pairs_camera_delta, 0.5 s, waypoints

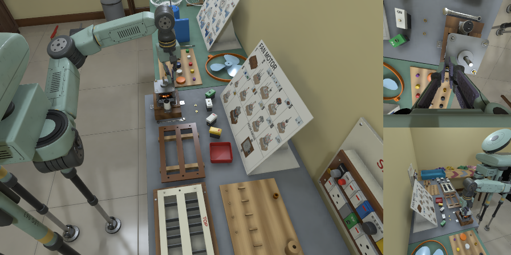R -84 -212 1037, 4 66 75, -95 25 -18, 7. Base. Camera 770, -4 -66 -75

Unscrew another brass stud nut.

position x=+3 y=-2 z=+1 rotation rx=-1.1 ry=-19.2 rz=-21.9 grip=-3 | base forward=+0 left=+0 turn_left=+0.0
